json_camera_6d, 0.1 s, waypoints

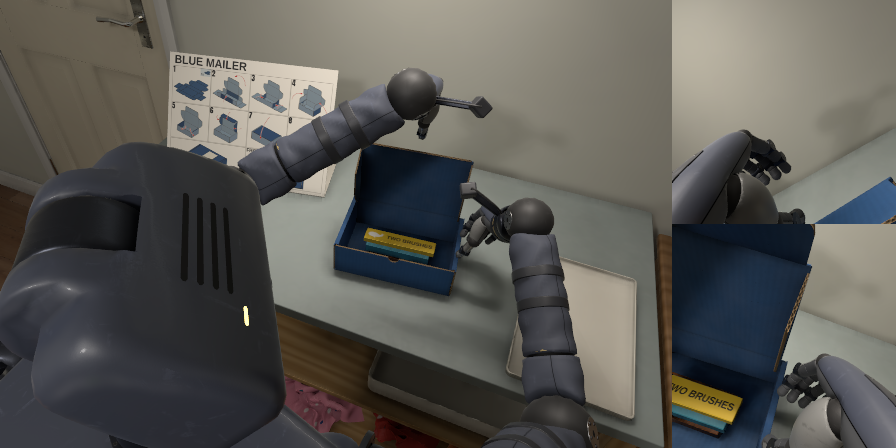R 258 38 993, -38 59 72, 38 -61 70, 44, tips 15 17 124, 21 76 125, 4 76 125, -13 77 122, -28 78 109. L 169 -194 928, 9 42 90, -27 88 -39, 41, tips 15 -19 125, 21 -74 125, 4 -75 125, -12 -75 121, -27 -77 109. Base. Camera 1601, 1 -72 -69
{"right": {"position": [0.258, 0.038, 0.993], "rotation": [-0.843, -0.537, -0.003, 0.383, -0.605, 0.698], "gripper": 0.044, "thumb": [0.015, 0.017, 0.124], "index": [0.021, 0.076, 0.125], "middle": [0.004, 0.076, 0.125], "ring": [-0.013, 0.077, 0.122], "little": [-0.028, 0.078, 0.109]}, "left": {"position": [0.169, -0.194, 0.928], "rotation": [0.958, 0.213, -0.194, -0.275, 0.880, -0.388], "gripper": 0.041, "thumb": [0.015, -0.019, 0.125], "index": [0.021, -0.074, 0.125], "middle": [0.004, -0.075, 0.125], "ring": [-0.012, -0.075, 0.121], "little": [-0.027, -0.077, 0.109]}, "base": [0.000, 0.000, 0.000]}

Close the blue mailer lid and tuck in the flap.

{"right": {"position": [0.256, 0.043, 0.998], "rotation": [-0.844, -0.536, 0.000, 0.383, -0.603, 0.700], "gripper": 0.046, "thumb": [0.015, 0.015, 0.125], "index": [0.021, 0.076, 0.126], "middle": [0.004, 0.076, 0.125], "ring": [-0.013, 0.078, 0.122], "little": [-0.028, 0.078, 0.109]}, "left": {"position": [0.169, -0.194, 0.932], "rotation": [0.959, 0.210, -0.190, -0.270, 0.883, -0.384], "gripper": 0.041, "thumb": [0.015, -0.020, 0.125], "index": [0.021, -0.075, 0.126], "middle": [0.004, -0.075, 0.126], "ring": [-0.013, -0.075, 0.121], "little": [-0.027, -0.077, 0.109]}, "base": [0.000, 0.000, 0.001]}
